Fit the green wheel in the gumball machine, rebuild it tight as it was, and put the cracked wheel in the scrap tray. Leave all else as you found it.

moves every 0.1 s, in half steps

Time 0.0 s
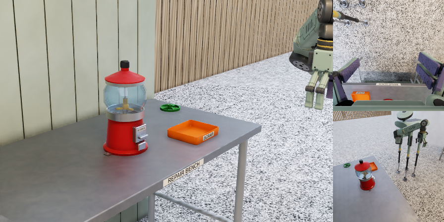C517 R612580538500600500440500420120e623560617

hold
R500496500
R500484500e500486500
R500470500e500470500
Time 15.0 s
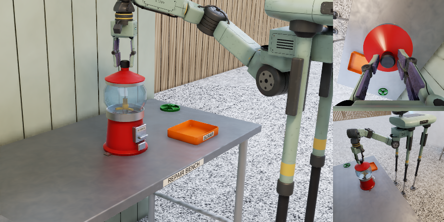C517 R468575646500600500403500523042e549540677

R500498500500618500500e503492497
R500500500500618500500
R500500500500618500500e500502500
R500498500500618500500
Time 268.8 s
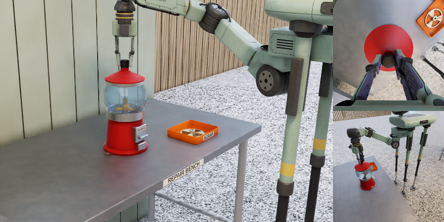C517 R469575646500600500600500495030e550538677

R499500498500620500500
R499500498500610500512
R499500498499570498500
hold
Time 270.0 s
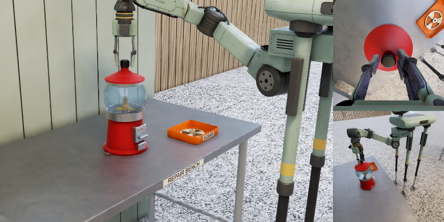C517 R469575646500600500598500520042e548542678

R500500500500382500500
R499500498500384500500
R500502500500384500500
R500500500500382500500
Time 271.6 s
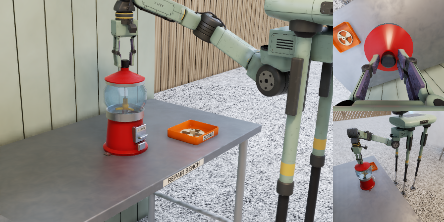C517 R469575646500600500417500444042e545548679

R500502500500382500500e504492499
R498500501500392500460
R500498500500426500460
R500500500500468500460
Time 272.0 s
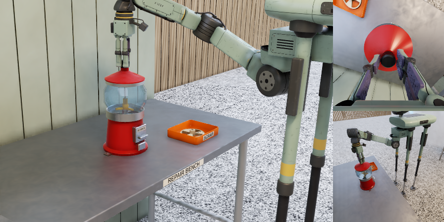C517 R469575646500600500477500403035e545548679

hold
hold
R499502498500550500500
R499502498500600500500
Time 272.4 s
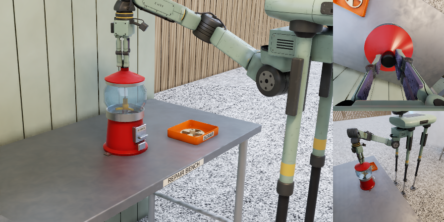C517 R469575646500600500477500403030e546548679

R499502498500616500500
R500502500500618500500
R500502500500618500500e515470495
R500502500500618500500
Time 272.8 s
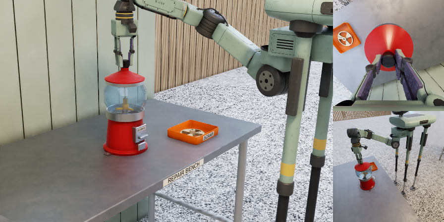C517 R469575646500600500406500465030e548542678

R499502498500620500500
R499502498500618500500
R499502498500618500500e501494497
R500502500500616500500
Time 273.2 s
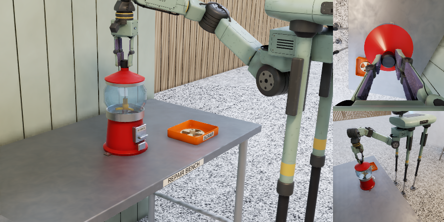C517 R469575646500600500409500541030e550538677

R500502500500620500500e498502501
R500502500500618500500e498504501
R499502498500620500500e497508503
R499502498500618500500
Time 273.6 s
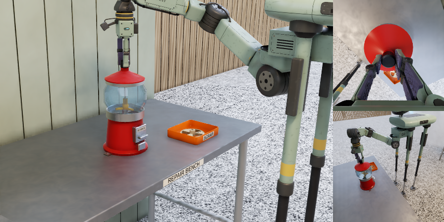C517 R469575646500600500485500599030e550538677

R499502498500618500500e500500500
R500502500500620500500e499506503
R500502500500618500500e499506503
R500502500500616500500e499504503
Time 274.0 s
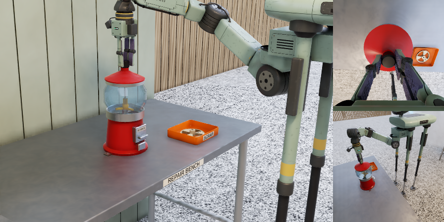C517 R469575646500600500568500574030e550538677

R499502498500618500500
R499502498498620501500e501502502
R499502498498618501500e501504502
R499502498500618500500e499508504
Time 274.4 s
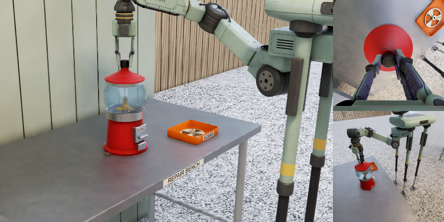C517 R469575646500600500600500493030e550538677

R499502498500618500500
R499502498500610500512
R499502498500568500500
R500500500
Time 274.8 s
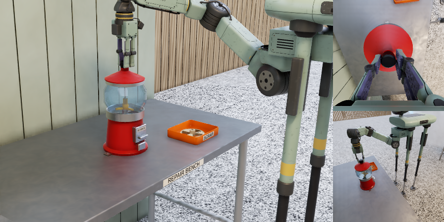C517 R469575646500600500570500428036e551536676

R501498502501504502500
R501498502501492502500
R500500500500450500500
R500500500499406498500e486530509
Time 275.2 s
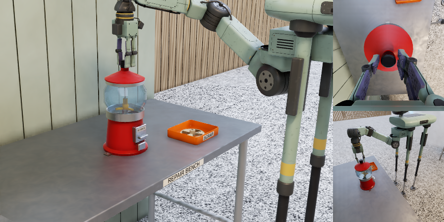C517 R469575646499600500573501432042e551536676

R498500501500386500500
R500502500500382500500
R502500499500384500500
R499500498500384500500
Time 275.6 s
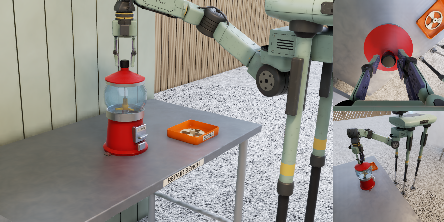C517 R469575646500600500600500510042e548543678

R498500501500384500500
R500500500500382500500
R500500500500382500500
R500500500500384500500
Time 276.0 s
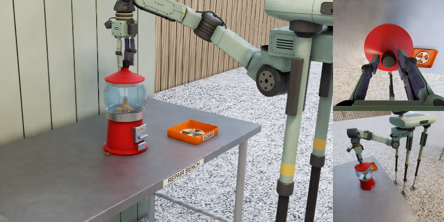C517 R469575646500600500546500589042e546547679

R500502500500384500500e500502500
R500502500501382502500
R500500500501384502500e498500501
R500500500500384500500e502494499
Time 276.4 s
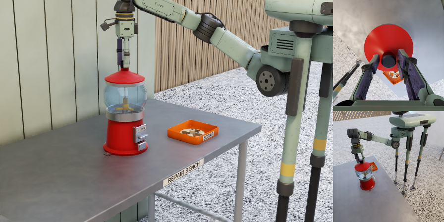C517 R469575646500600500472500596042e545548679

R500500500500382500500
R500498500500384500500e496506499
R500500500500384500500e502496499
R500500500500384500500
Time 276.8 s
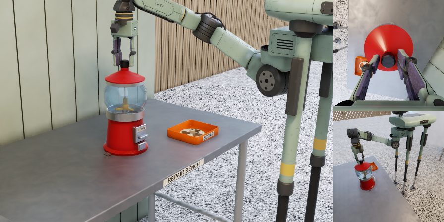C517 R469575646500600500404500528042e545548679

R500500500500384500500e499496498
R500502500500384500500e504492499
R500500500501386502500
R500498500501392502460
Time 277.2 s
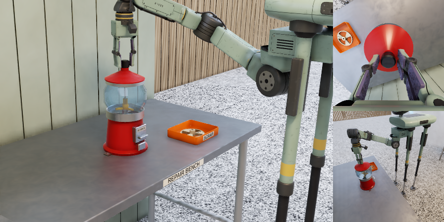C517 R469575646500600500417500444042e546548679

R500500500500428500460e498504501
R500502500500468500460
R500500500502490499462
hold
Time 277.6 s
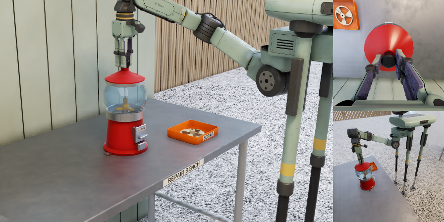C517 R469575646500600500441500420030e545549679

R499500498500500500500
hold
hold
hold
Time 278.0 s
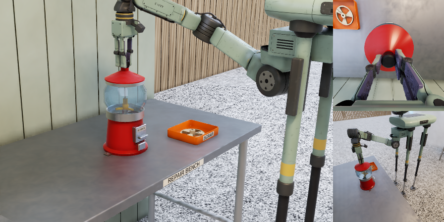C517 R469575646500600501441501420030e545548679

R499500498498550501500
R499500498498598501500e509476497
R499500498498618501500
R499500498498618501500
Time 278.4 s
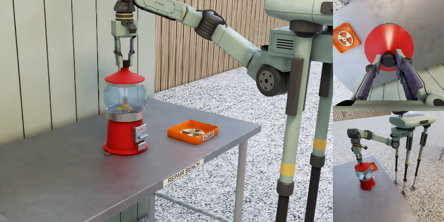C517 R469575646500600501406501466029e547545679

R499500498498618501500
R499500498498616501500
R497500499501618502500
R497500499501618502500
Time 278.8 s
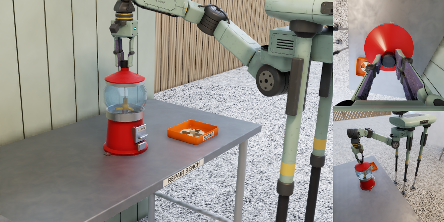C517 R469575646501600500409501542029e549539677

R497500499501616502500e504496499
R500500500501620502500
R500500500501618502500e499502503
R500500500500618500500
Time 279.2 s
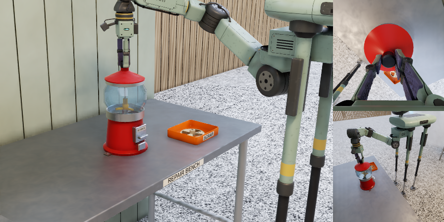C517 R469575646501600500485500599029e550539677

R499500498500618500500e501502502
R500500500500618500500e500500500
R500500500500618500500e496504501
R500500500500618500500e498502501
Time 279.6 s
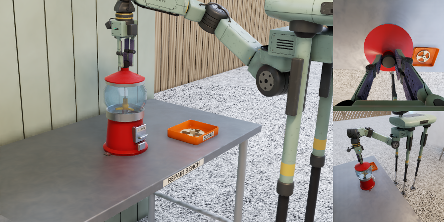C517 R469575646500600500559500581029e550539677

R500500500500618500500e500498500
R500500500500618500500e500500500
R500500500500616500500
R500500500500620500500e497500499
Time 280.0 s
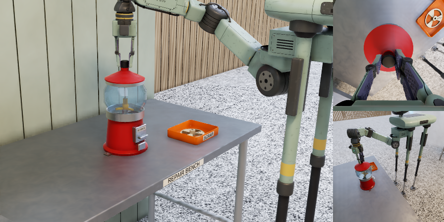C517 R469575646500600500600500495029e550538677

R499500498500620500500
R499500498500610500512
R499500498500568500500
hold
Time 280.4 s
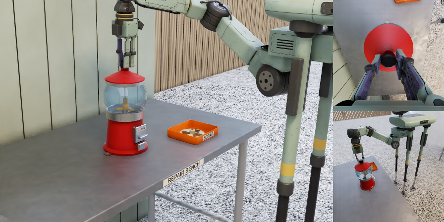C517 R468575646500600500570500429036e551535676

R501500502
R501500502500492500500
R500500500500452500500e492518507
R500500500500408500500
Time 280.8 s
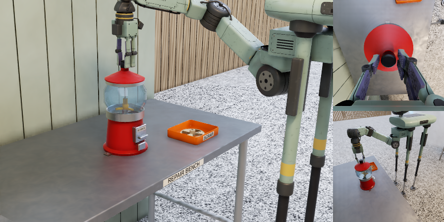C517 R469575646500600500579500439042e551537676

R500500500500388500500
R500500500500386500500
R500500500500386500500
R500502500500386500500
